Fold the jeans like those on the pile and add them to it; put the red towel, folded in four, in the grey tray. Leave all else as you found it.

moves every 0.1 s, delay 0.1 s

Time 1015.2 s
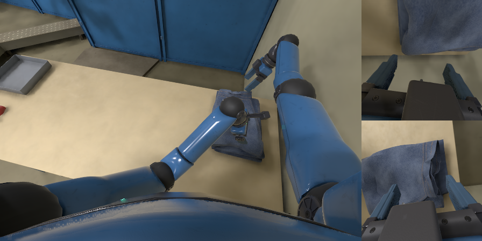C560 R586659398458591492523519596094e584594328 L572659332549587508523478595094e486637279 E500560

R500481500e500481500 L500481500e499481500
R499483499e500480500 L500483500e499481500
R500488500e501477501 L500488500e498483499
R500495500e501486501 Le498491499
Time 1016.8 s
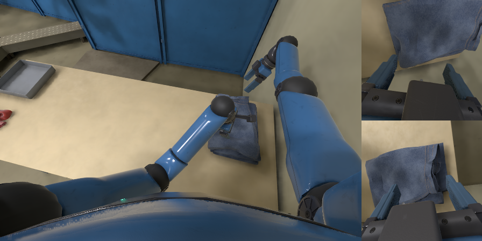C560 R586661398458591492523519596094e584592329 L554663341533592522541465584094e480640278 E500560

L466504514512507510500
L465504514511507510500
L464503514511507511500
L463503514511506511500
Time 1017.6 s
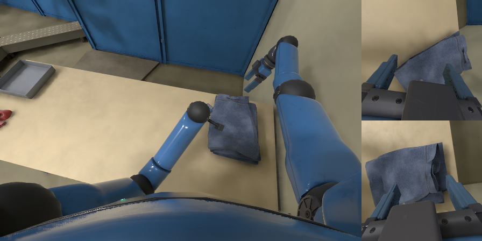C560 R585661399459591495529518594094e583599326 L522667353514589544570460559094e467646271 E500560

R497503494501516495500 L461505509498511506500
R495504492501516495500 L460505507497511507500
R493505488501516496500 L459505507498511507500
R493506485501516496500 L458505506498511507500
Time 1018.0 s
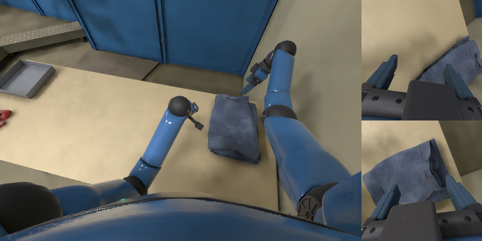C560 R584662396465594505549514586094e580613319 L507669357513591539581468549094e462647271 E500560

R492507483501516495500 L457505505497511507500
R490507481502516495500 L456505505497511507500
R489507478502516495500 L455506504498511507500
R488508476501515496500 L454506503498511507500
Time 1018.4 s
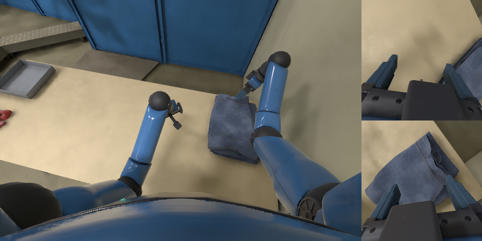C560 R580665387476596516572506569094e572631303 L485672359509594533592479533094e456648270 E500560

R487509474501515496500 L452505502498511507500
R486510472501516495500 L451505502498511507500
R485511471501516495500 L451506502497511507500
R485511470501515496500 L451506502497511507500
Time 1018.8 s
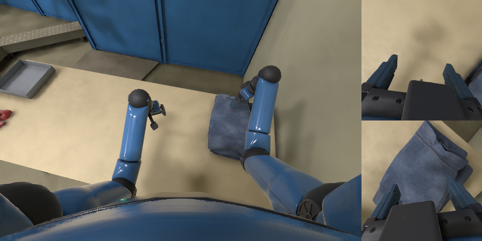C560 R574670375488597522587499550094e565641289 L464674360505596528598490517094e451648270 E500560

R486510471501514496500 L454505502498510507500
R488509474500513496500 L459504501498509506500
R490507479500510497500 L466504500498507505500
R492505484500507498500 L475503500499505504500
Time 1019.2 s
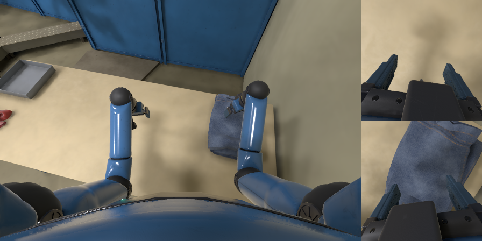C560 R569673364497597525594494534094e561646278 L447676361502597525600497504094e448648271 E500560

R496503491500504499500 L487501500
L496500500500501501500
R501500500500500500500
hold
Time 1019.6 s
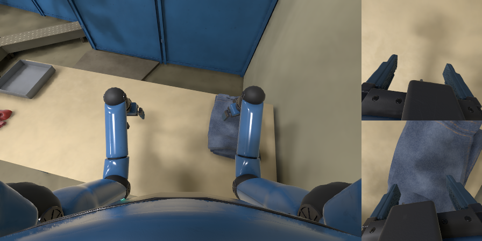C560 R567674361500597525595493529094e559648273 L442677361500597524600500500094e447648272 E500560

hold
hold
R500500501500501500493
R501501503501502500500
R502501505501502501500
